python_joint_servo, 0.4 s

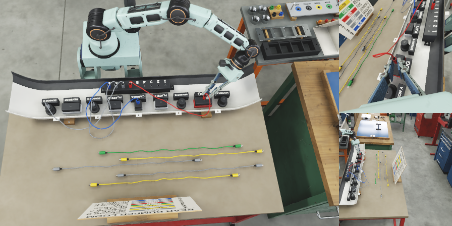R joints -85 65 -20 52 -16 94 135, 294 481 99, 38 -60 -70, -86 -50 -4, 14. Torso joints 387. Base. Camera 964 183 1397, -41 7 -91, 8 100 5
arm.servo_j([-1.479, 1.133, -0.342, 0.915, -0.279, 1.649, 2.361])
arm.gripper.move(0.014)
torso.move(0.387)
base.move(0.000, 0.000, 0.000)

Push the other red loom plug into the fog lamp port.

arm.servo_j([-1.483, 1.148, -0.342, 0.919, -0.277, 1.633, 2.374])
arm.gripper.move(0.000)
